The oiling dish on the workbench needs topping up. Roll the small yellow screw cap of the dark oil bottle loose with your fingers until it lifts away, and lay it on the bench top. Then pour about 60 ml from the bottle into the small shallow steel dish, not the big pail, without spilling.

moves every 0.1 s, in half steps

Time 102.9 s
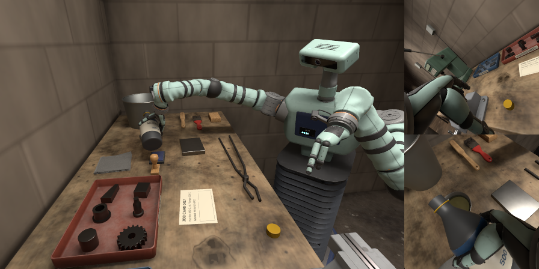C523 R440585465419559502553571546070t511499604i519584605m503580606e512550505 L567570360473594480563533571061t513511603i513411604m506464562e642592373

hold
hold
hold
hold
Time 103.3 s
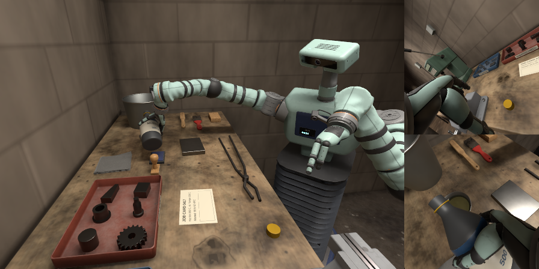C523 R440585465419559502553571546070t511499604i519584605m503580606e512550505 L567570360473594480563533571061t513511603i513411604m506464562e642592373

hold
hold
hold
hold
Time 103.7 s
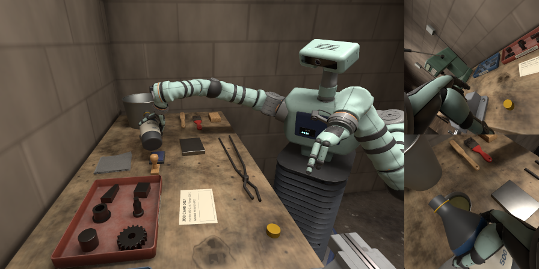C523 R440585465419559502553571546070t512499604i519584605m503580606e512550505 L567570360473594480563533571061t513511603i513411604m506464562e642592373

hold
hold
hold
hold
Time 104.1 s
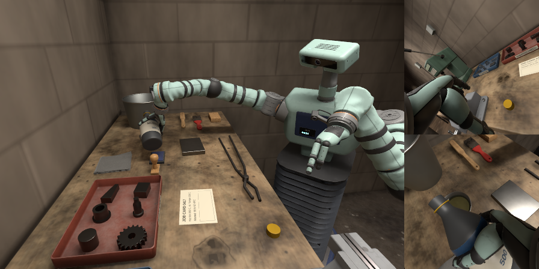C523 R440585465419559502553571546070t511499604i519584605m503580606e512550505 L567570360473594480563533571061t513511603i513411604m506464562e642592373

hold
hold
hold
hold
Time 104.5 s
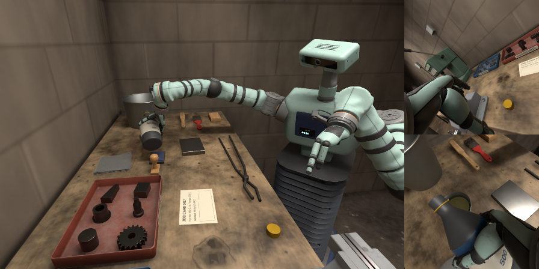C523 R440585465419559502553571546070t511499604i519584605m503580606e512550505 L567570360473594480563533571061t513511603i513411604m506464562e642592373

hold
R504500500492500498500
R505504499484500495500
R505508499479500497500
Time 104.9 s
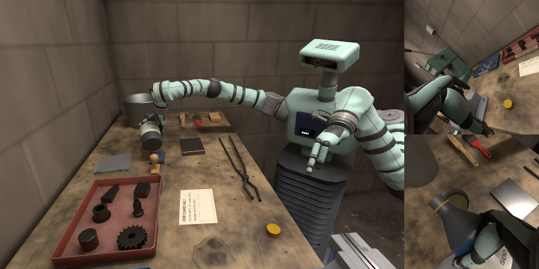C523 R440587464420561498555573540070t512499604i519584605m503580606e512550506 L567570360473594480563533571061t513511603i513411604m506464562e642592373

R505512499474500496500
R504514500474500494500
R504514500472500493500
R506514501471500494500
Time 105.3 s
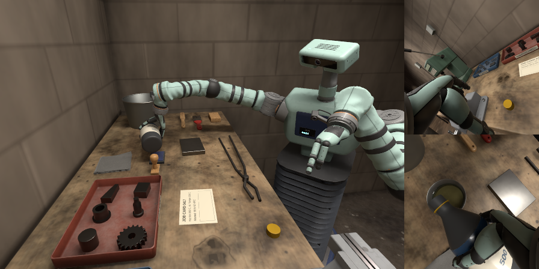C523 R440591463423562485558578524070t512499604i519584605m503580606e511552513 L567570360473594480563533571061t513511603i513411604m506464562e642592373

R506514501473498495500
R505508503477498496500
R504504505484500495500e501502510
R503500502490500497500
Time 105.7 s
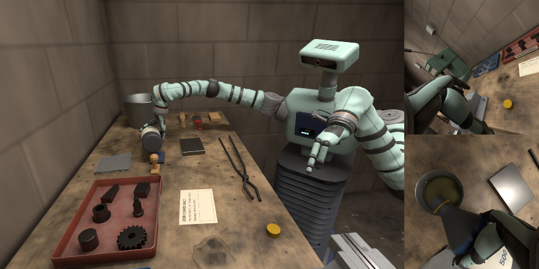C523 R441594464425561476560579513070t512499604i519584605m503580606e512553519 L567570361473594480563533571061t513511603i513411604m506464562e642592373

hold
hold
hold
hold
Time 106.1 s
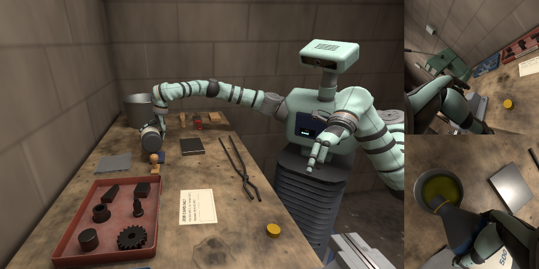C523 R441594464425561475560579513070t512499604i519584605m503580606e512553520 L567570360473594480563533571061t513511603i513411604m506464562e642592373

hold
hold
hold
R504490500506500501500
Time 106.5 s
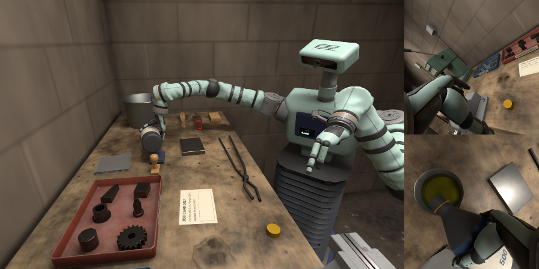C523 R441594464425562476560579513070t512499604i519584605m503580606e512553520 L567570360473594480563533571061t513511603i513411604m506464562e642592373

R505486499514500504500
R505480499520500505500
R504476500525500505500
R504474500528500507500
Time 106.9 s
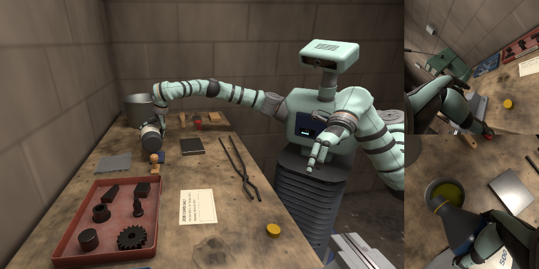C523 R441591464423562486557577527070t512499604i519584605m503580606e512552514 L567570360473594480562533571061t513511603i513411604m506464562e642592373

R503474502528502507500
R505472503529502506500
R505472503527500505500
R504478505522500506500
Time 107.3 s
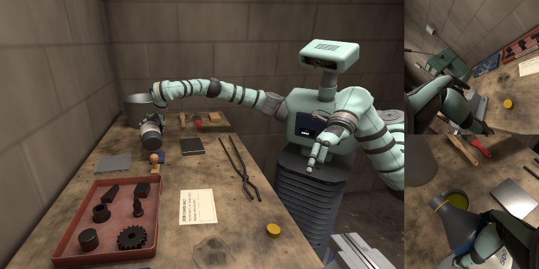C523 R440586465420560499554573542070t512499604i519584605m503580606e512550507 L567570360473594480562533571061t513511603i513411604m506464562e642592373

R504484505516500505500
R503490502508500502500
hold
hold
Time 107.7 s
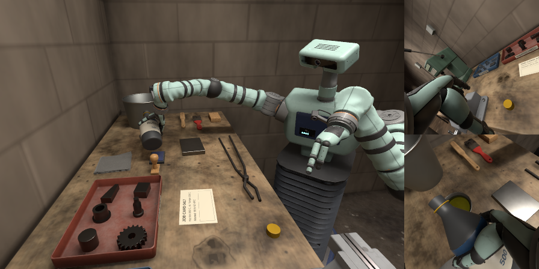C523 R440585465419559503553571547070t512499604i519584605m503580606e512550504 L567570360473594480563533571061t513511603i513411604m506464562e642592373

R506494501
hold
hold
hold
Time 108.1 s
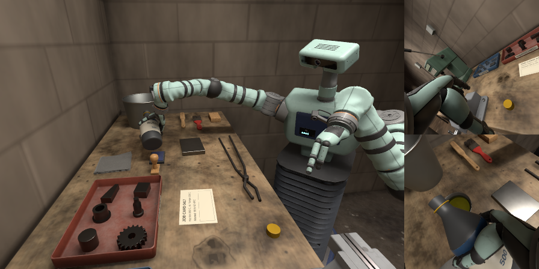C523 R440585465419559503553571546070t511499604i519584605m503580606e512550505 L567570360473594480563533571061t513511603i513411604m506464562e642592373

hold
hold
hold
hold
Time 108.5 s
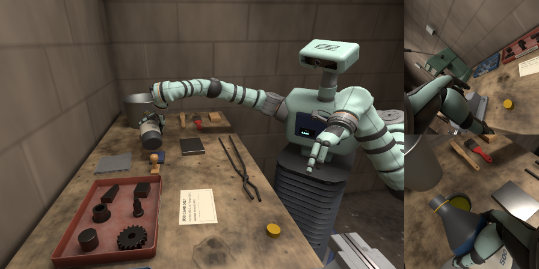C523 R440585465419559503553571546070t512499604i519584605m503580606e512550504 L567570360473594480563533571061t513511603i513411604m506464562e642592373

hold
hold
hold
hold
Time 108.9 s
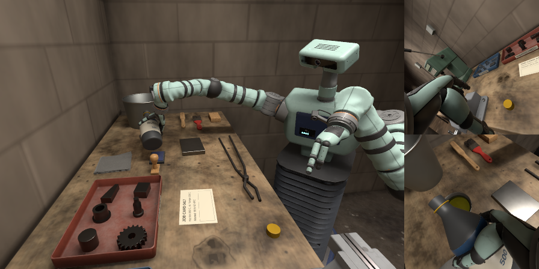C523 R440585465419559503553571546070t511499604i519584605m503580606e512550504 L567570360473594480563533571061t513511603i513411604m506464562e642592373

hold
hold
hold
hold
